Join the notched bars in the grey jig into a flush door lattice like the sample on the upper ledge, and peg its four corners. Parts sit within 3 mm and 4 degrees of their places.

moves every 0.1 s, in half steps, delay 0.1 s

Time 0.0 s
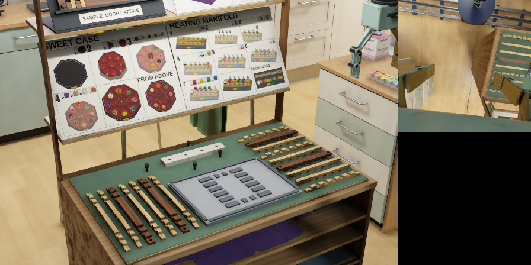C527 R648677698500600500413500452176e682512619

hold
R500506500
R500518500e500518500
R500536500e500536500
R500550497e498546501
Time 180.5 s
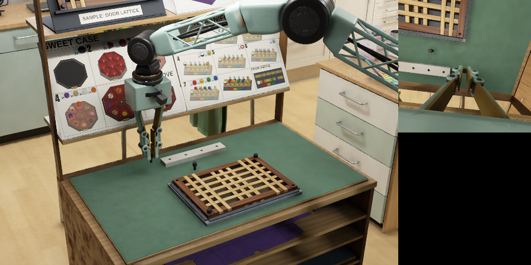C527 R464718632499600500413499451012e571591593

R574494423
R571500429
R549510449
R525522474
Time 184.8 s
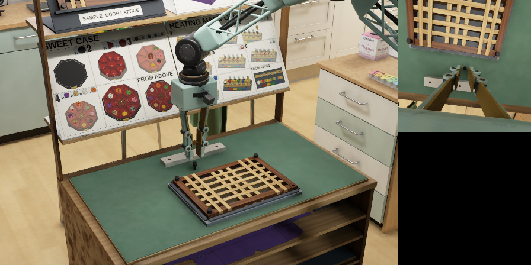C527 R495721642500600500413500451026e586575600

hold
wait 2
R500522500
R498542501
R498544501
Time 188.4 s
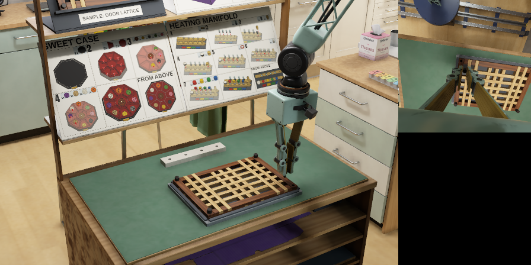C527 R566717608498600501413499451013e627534580

R507522496
hold
R498504501
hold
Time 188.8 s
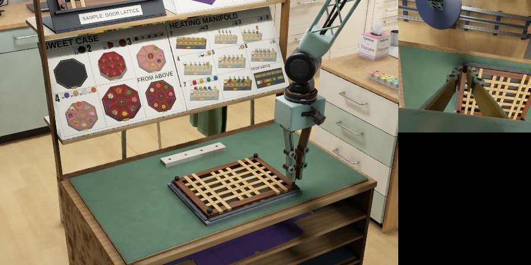C527 R568720607500600500413500451013e625535581

hold
hold
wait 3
R500504500
R499508498
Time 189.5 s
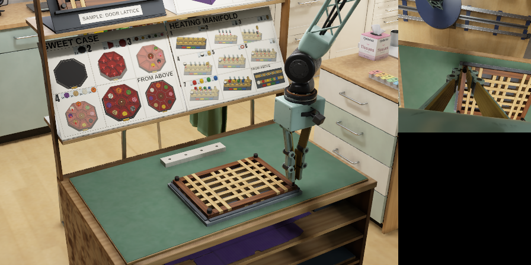C527 R568721607500600500413500451013e624535582

R497514500
R500518500
R501518502
R500516500
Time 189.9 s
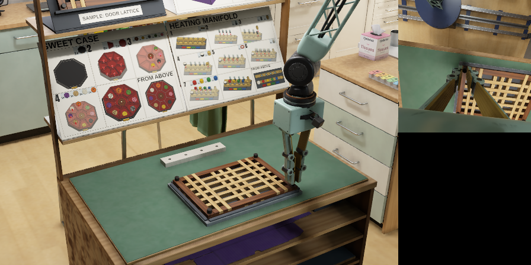C527 R568724607500600500413500451013e622537583

R500510500
R500506500
hold
hold
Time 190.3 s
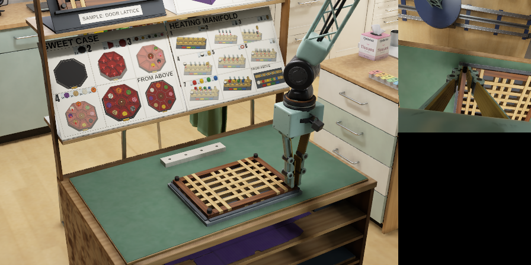C527 R568726607500600500413500451013e621538583

hold
R500502500500500500512
hold
hold
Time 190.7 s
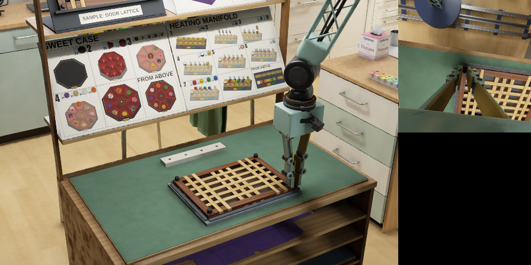C527 R568726607500600500413500451025e621538583

hold
hold
hold
R500458500
R500414500
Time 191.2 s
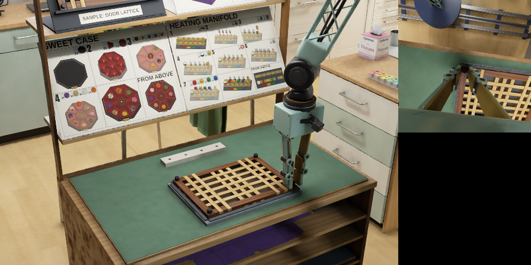C527 R568723607500600500413500451025e623537582

R502386499
R500410500
R500452500
hold
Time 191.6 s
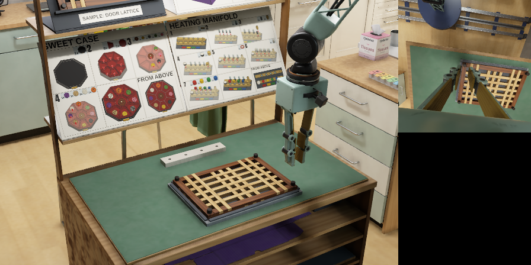C527 R568705607499600501413499451025e636528576

hold
hold
R483476532
R464452563
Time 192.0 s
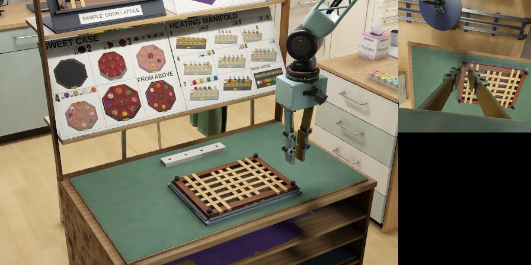C527 R567703609499600501413500451025e636528577

R457440580
R459444576
R467456561
R479472541
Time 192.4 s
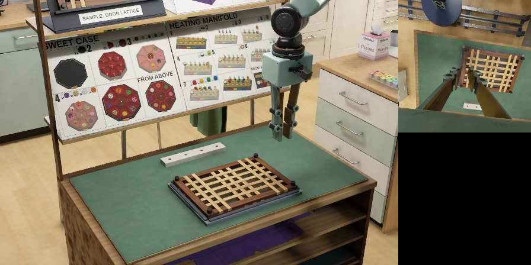C527 R559692624500600499413499451025e637529582

R488488520
hold
hold
hold
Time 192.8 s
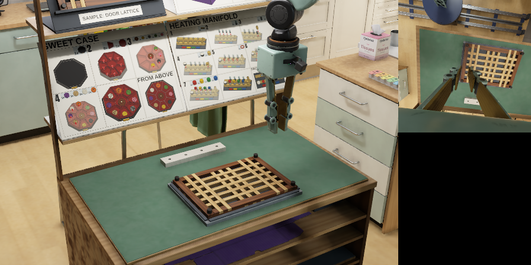C527 R557690627500600500413500451025e636530583

hold
hold
hold
hold
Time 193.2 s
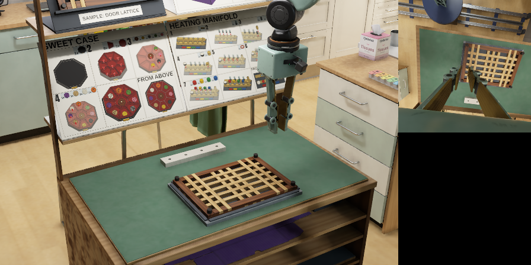C527 R557690627500600500413500451025e636529583

hold
hold
hold
hold
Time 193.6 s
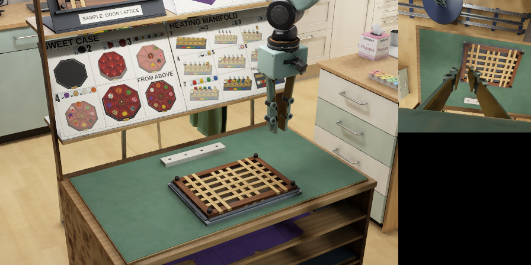C527 R557690627500600500413500451025e636529583

hold
hold
hold
hold
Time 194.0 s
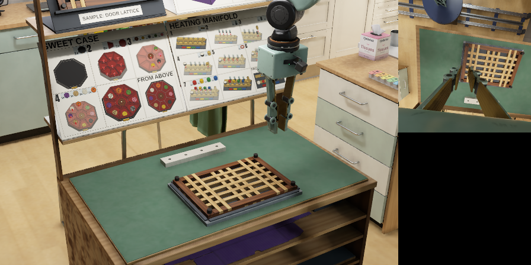C527 R557690627500600500413500451025e636529583

done
